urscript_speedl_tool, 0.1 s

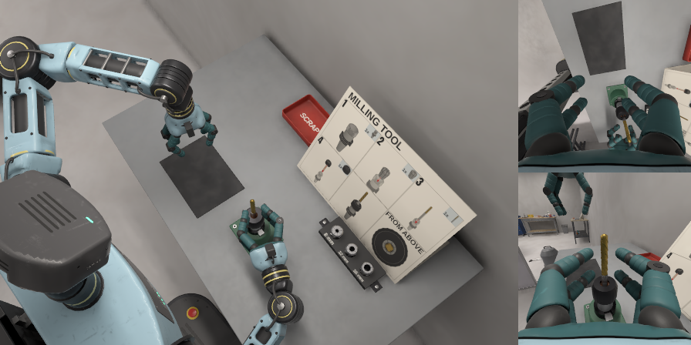R -43 1000 389, -30 -1 96, 96 0 30, 29, tips 19 -23 131, 19 22 131, -19 22 131, -19 -22 131. L -190 927 551, 2 100 0, 92 -2 40, 52, tips 19 34 131, 19 -34 131, -19 -34 131, -19 34 131. Base. Camera 1189, -3 89 45, 100 4 0

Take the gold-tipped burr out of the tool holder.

speedl(in_tool([0.001, -0.004, 0.023, 0.00, 0.00, 0.00]), a=5) # right
rq_move(189) # right
set_thumb([0.000, 0.000, 0.000]) # right
set_index([0.000, 0.000, 0.000]) # right
set_middle([0.000, 0.000, 0.000]) # right
set_ring([0.000, 0.000, 0.000]) # right
speedl(in_tool([0.000, 0.000, 0.000, 0.00, 0.00, 0.00]), a=5) # left
rq_move(135) # left
set_thumb([0.000, 0.000, 0.000]) # left
set_index([0.000, 0.000, 0.000]) # left
set_middle([0.000, 0.000, 0.000]) # left
set_ring([0.000, 0.000, 0.000]) # left
set_base([0.000, 0.000, 0.00])
